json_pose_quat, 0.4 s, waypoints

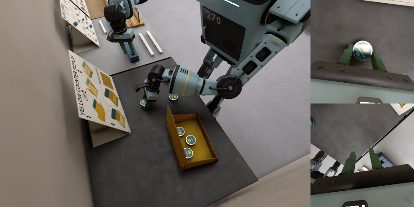R 504 -252 963, -11 14 -98, 63 -75 -18, 35. L 573 -6 811, 32 -13 -94, -37 -93 0, 46. Base. Camera 799 474 1551, -30 -49 -82, -82 57 -4
{"right": {"position": [0.504, -0.252, 0.963], "rotation": [0.085, -0.936, -0.340, 0.028], "gripper": 0.035}, "left": {"position": [0.573, -0.006, 0.811], "rotation": [0.033, 0.967, -0.184, 0.172], "gripper": 0.046}, "base": [0.000, 0.000, 0.000]}

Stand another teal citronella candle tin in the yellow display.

{"left": {"position": [0.491, 0.077, 0.899], "rotation": [0.033, 0.967, -0.183, 0.172], "gripper": 0.039}}
